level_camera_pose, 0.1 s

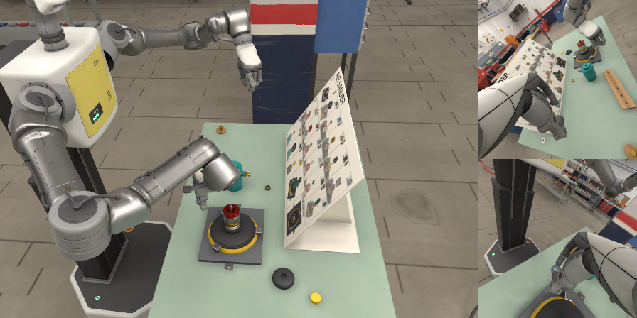R -153 824 748, -16 99 -4, -33 -1 95, 6, tips 17 36 122, 19 66 123, 7 48 68, -11 46 61. L 3 676 1146, 0 100 0, -42 0 91, 14, tips 16 -29 122, 18 -72 124, 7 -47 80, -11 -43 72. Base. Camera 910, -3 66 75, 100 4 0
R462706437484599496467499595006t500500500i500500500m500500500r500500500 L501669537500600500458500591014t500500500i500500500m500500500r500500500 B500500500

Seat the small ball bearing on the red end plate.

R470697432484599497472499596000t500507498i501493498m500500499 L501669536500600500458500591014
